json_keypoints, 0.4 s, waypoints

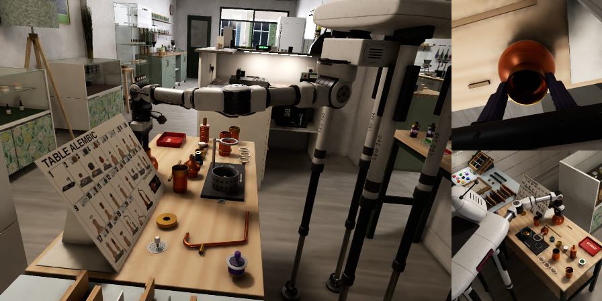R 877 -219 99, 0 0 -100, 38 93 0, 58. Base. Camera 922 867 511, -31 -88 -35, -95 31 6
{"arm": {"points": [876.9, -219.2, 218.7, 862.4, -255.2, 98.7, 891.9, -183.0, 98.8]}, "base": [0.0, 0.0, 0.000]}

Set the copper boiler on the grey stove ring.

{"arm": {"points": [865.5, -211.3, 290.5, 852.7, -243.3, 170.4, 878.8, -179.4, 170.5]}, "base": [0.2, 0.1, 0.000]}
